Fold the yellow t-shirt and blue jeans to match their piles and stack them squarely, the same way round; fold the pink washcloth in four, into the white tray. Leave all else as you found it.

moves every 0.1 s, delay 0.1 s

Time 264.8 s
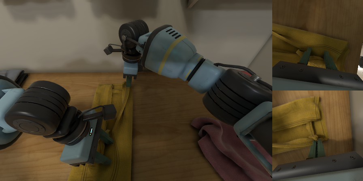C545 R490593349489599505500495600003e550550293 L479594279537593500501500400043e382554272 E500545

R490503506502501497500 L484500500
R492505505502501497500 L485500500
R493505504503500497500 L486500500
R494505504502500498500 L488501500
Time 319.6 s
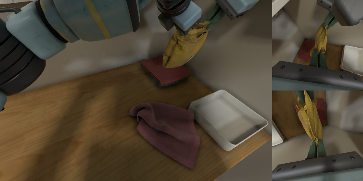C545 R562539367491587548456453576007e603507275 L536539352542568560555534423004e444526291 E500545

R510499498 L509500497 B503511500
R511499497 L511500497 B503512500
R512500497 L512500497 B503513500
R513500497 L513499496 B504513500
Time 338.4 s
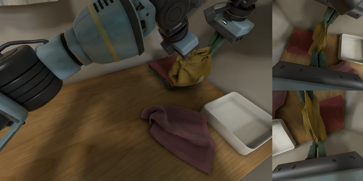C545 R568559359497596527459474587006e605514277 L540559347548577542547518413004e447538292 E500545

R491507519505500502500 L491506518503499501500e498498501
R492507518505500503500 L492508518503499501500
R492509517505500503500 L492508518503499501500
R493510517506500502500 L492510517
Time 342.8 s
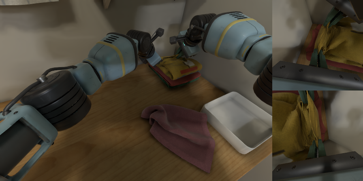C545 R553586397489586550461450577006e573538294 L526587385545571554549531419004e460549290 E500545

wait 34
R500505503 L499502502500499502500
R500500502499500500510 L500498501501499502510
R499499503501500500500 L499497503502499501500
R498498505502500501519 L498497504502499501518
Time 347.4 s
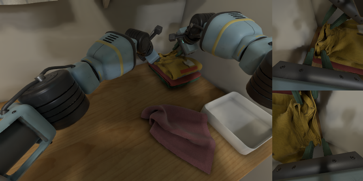C545 R551583402486581557463442573028e569539294 L523584389543566561552538423026e459549289 E500545

R497500507505500502500 L497499507504499500500
R498499505506500502500 L498499505504499499500
R499498503505500502500 L498498503504499499500
R499496501504500501500 L498497500
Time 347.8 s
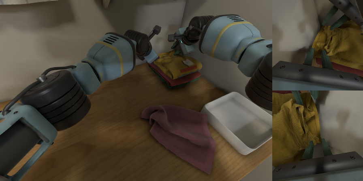C545 R549583404483576563465435568028e571539294 L522584392542562566553542426026e459549289 E500545

R498493499504500500500 L497492498502500499500e484498505
R499490496503500500500 L495489496
R499487494502500500500 L494488494501501499500
R500487494502501500500e513485497 L494488494501501499500
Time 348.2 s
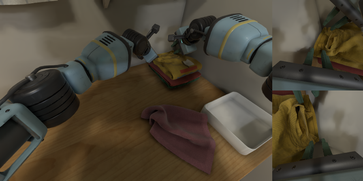C545 R549580404483572567465431564028e578537293 L520581391543560568554544428026e452549291 E500545

R500488494502501500500 L494488494501500499500
R500489494 L495489493
R502491491499500499500 L495492490
R502492489497500498500 L493493486498501500500
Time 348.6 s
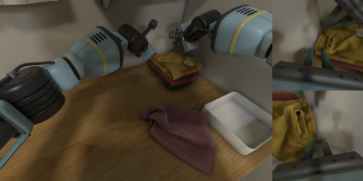C545 R549575401483570569466430562028e584532291 L518576388544558569554544428026e443549292 E500545

R503491486496500498500 L491492482497501500500
R503489483495500498500 L490491479497501500500
R505488481495500498500 L490491476497501500500
R505488480494500498500 L489490475497501499500e473494499
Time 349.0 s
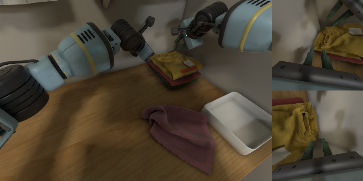C545 R550570395486574566464434566028e588526289 L514572380544561566553542426026e433548292 E500545

R505488481494501498500 L489490476496501499500
R503488482495501497500 L489491478496501500500
R503491485495500497500 L491493481497501500500
R503493488496500499500 L493494484498501500500
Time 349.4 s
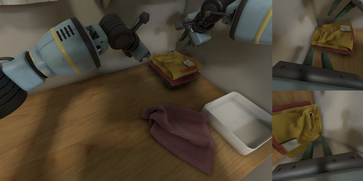C545 R552565387489579560462441571028e593521286 L509568370545563563553538424026e422546291 E500545

R501496493498500500500 L497497491
R500499498499500500500
hold
hold
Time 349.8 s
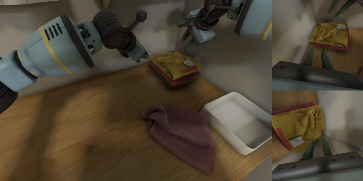C545 R552563384490582557462444573028e594519285 L508567366546564561552536423026e418546291 E500545

R500504504 L504502506
R500507509 L509504512500501499500
R499510513500499501500 L512506516
R499510514501499502500 L513507518500500498500
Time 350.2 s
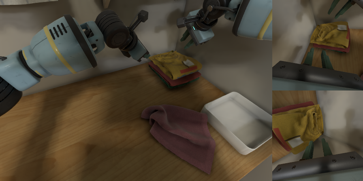C545 R553565386490582557462444574028e592520286 L510567368547564561552536422026e421546292 E500545

R499511515501500502500 L514507518500500498500
R499512515501500502503 L515508518500501498503
R499513514501499502500 L514508518500501498500
R499513514501499502500 L514509517500501498500
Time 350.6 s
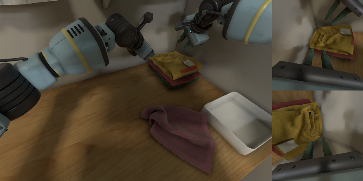C545 R552569392487581557463443573028e587525289 L516571376549563560552534422028e431547293 E500545

R498513513501500502500 L513509515501500498500
R498514511501500502500 L512511514501500498500
R498513509 L511511512500500498500
R498512508501499501500 L510510509500500498500
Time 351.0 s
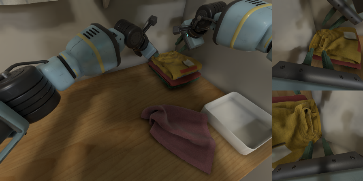C545 R551575397484580558464441572031e581531292 L521575383551562560552533421029e443549292 E500545

R498511507500499501500 L509509508501500498500
R499510506500500502500 L507510507
R498510504 L507509505501501499500
R499509503499500501500 L505508504
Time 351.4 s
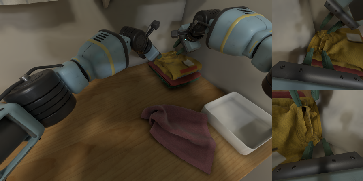C545 R551580400482579558464440572031e575536293 L525579387553560560553532421029e451550291 E500545

R498508502 L504508503501500499500
R499507502 L503507502
hold
hold
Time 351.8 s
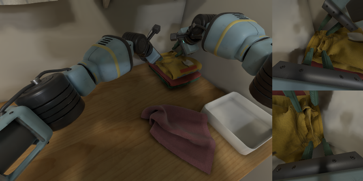C545 R550584402481580557465440572031e571539294 L527582388554559560553532421029e456551290 E500545

hold
hold
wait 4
R500502500500500500490 L500501501500500500490
R500503501
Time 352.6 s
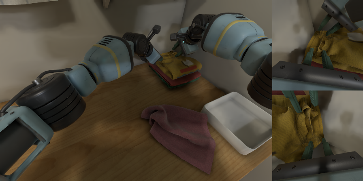C545 R550584402481580557465440572031e571539294 L527582388554559560553532421029e456551290 E500545

R500504502500500500486 L502502502500500500490
R499503502
R499502502 L501501501
R499501501 L500501501
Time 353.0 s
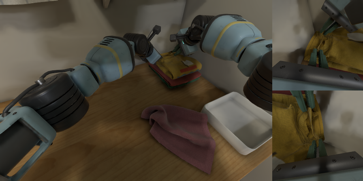C545 R550585402481580557465440572010e568540294 L528583389554559560553533421008e458551290 E500545

hold
hold
R500501501500499500495 L500500500500500500495
R499501501500500500495
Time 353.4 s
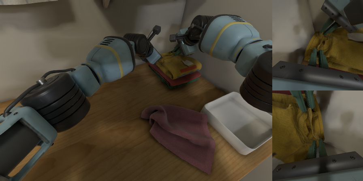C545 R550585402481580557465440572009e567540294 L528583389554558560553533421008e459551289 E500545

L500501501
L500501501
hold
L499500500500500500490
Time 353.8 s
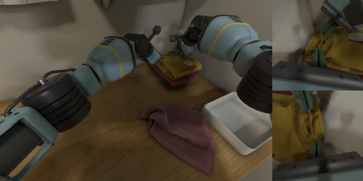C545 R550585402481580557465440572002e566540294 L528583389554558560552533421002e459551289 E500545

hold
L500501500
hold
hold
hold
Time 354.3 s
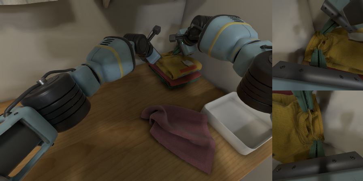C545 R550585402481580557465440572002e566540294 L528583389554558560552533421002e459551289 E500545

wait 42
R500500501
L500500501
R499501502501499501500 L499500502501499500500
R499500503502500501500 L498500503502499500500
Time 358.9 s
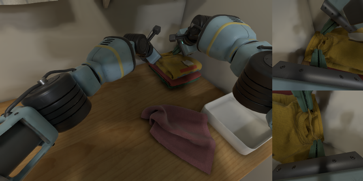C545 R550585403481580557465440572002e564541294 L528583389554558560553533421002e460551289 E500545

R498500504503500501500 L497501504502499500500
R498500504504500501500 L496500505503499500500
R499501504504500501500 L496500506504499501500
R499500505504500501500 L496500506504498501500
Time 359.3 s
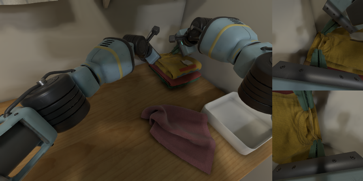C545 R549585404479577561466436569002e567541294 L526583391553556564554536424002e459551289 E500545

R497500505504500501500 L496500506504498500500
R498500505504500502500 L495500506504498500500
R499500505504500502500 L496500505504499501500
R499500505503500501500 L497500505503499501500
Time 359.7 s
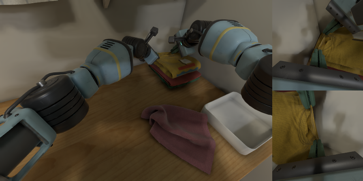C545 R548585406478572565467431565002e569542294 L524583394551552568555541427002e458552289 E500545

R498500504503500501500 L497501505503499500500
R498500503503500501500 L498500504503499500500
R500500502
hold
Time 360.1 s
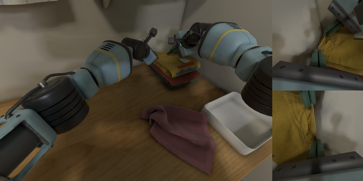C545 R548585408477569568468428562002e570543294 L523583395550550571556544430002e458553289 E500545

hold
hold
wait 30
R499498502501500500508 L499500502501499500510
R499497503502500501516 L498499503502499501516
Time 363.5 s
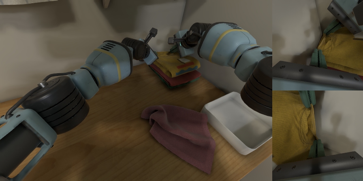C545 R548585408477569568468428562002e569543294 L523583396550550571556544430002e458553289 E500545

R499496503503500501500 L498498503502499501500
R499495503503500501500 L498497503503498501500
R499493501503500501500 L497495501
R499492499 L494493499
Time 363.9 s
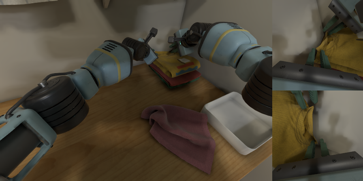C545 R547583409476566571469425559018e570543294 L523582397547548574557548433018e458553289 E500545

R501490496501501499500 L492491498
R500489494500501498503 L492490496499501500503e479494504
R501488492 L490490494e475495504
R501487490500500499500 L489489492499500500500
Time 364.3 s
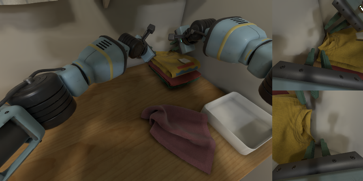C545 R547578407477565572469425558021e576539293 L519578395548548574557547432021e450552291 E500545

R502487487498501497500 L488490489497500500500
R503487484495501496500 L487488485495501501500
R503486481493501496500 L487488480494502502500
R504486478492501496504 L488488475494502502503
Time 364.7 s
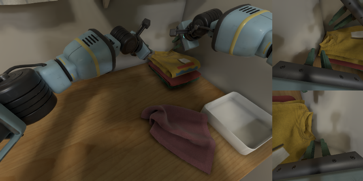C545 R548573401481569570466429562021e583532291 L514574390547553571556544430021e438550292 E500545

R505487475493501496500e513477493 L489490471494501502500
R506488474493500496500 L489491469494501502500
R507488474493500496500 L490491468495501502500e474490498
R506490474494501497503 L491492468495501502500e476491497
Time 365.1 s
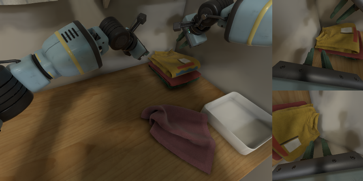C545 R550567391486577562463438569025e590523287 L509569377547560565553540425024e425548292 E500545

R505492477495501497500 L492493471495501502500
R505493481496500498500 L494495475496501501503
R502496489497500499500 L497497486
R501499496
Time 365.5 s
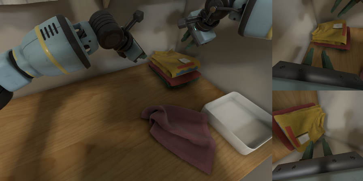C545 R553563381490582557462444573028e596517283 L505566365546564561552536423027e416545290 E500545

hold
hold
hold
hold
L500500500
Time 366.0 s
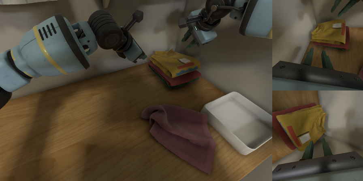C545 R553563381490582556462445574028e596516283 L505566365546564561552536422027e416545290 E500545

R500501500500501500504
R500501499499503502500
R499501498498506504506
R500502497497510506500
R499503496497511506506
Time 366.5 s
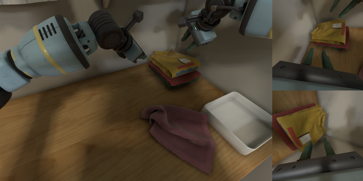C545 R552563380490583556467445576038e596516283 L505566365546564561552536422027e416545290 E500545

R499503496497512507500
R500504495496513508507
R500505495495513508500
R499505496495513508504
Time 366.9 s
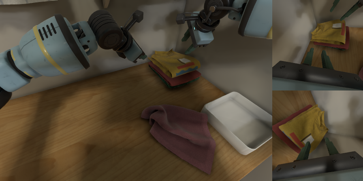C545 R552565379491584553488446583051e596516283 L505566365546564561552536422027e416545290 E500545

R499504497496512507500
R500503497497510506504
R500503498498508505500
R500503498498507505504
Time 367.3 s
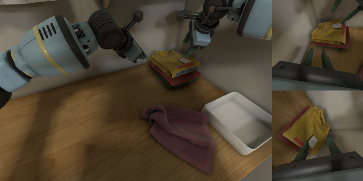C545 R552566377491587549509451587059e595517283 L505566365546564561552536422027e416545290 E500545

R500504498497508505500
R500504498497508505504e498497500
R499504498498508505500e499497500
R500503498498509505504
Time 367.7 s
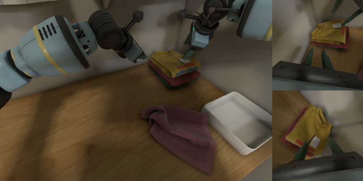C545 R552568376490588547523456587067e595517283 L505566365546564561552536422027e416545290 E500545

R501504498497509505500
R500504498497508505505
R499504498497508505500
R500504498497509505504
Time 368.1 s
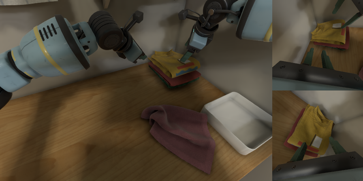C545 R552570375489589545537462585076e595517284 L505567365546564561552536422027e416545290 E500545

R500504498497509505500
R500504498497509505504
R500504498497510505500
R500504498496511505504
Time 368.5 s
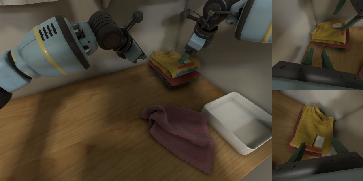C545 R552572374488590542551469580084e595518284 L505567365546564561552536422027e416545290 E500545

R499505498496511505500
R499505499496511506504
R500504499496511506500
R500504498496512505504
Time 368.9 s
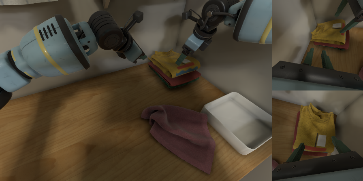C545 R552574374488591539566478572092e594519285 L505567365546564561552536422027e416545290 E500545

R500505498495512505500
R500506499495511505504
R500506499496511505500
R500506499496511505504
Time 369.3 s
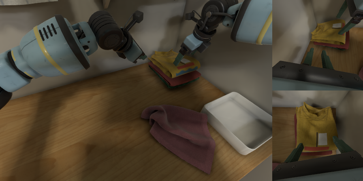C545 R552576373487593535579489560100e593520285 L505567365546564561552536422027e416545290 E500545

R500507499495511504500
R500510499495511504500
R500513500496507502500
R500513500497503500500
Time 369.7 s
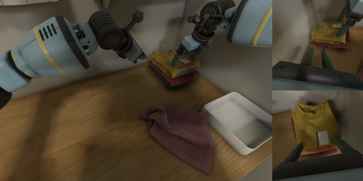C545 R552579373486594530589498546104e592522286 L505567365546564561552536422027e416545290 E500545

R499512500498502500500
R500511500498501500500
R500511500
R500510500499501500500
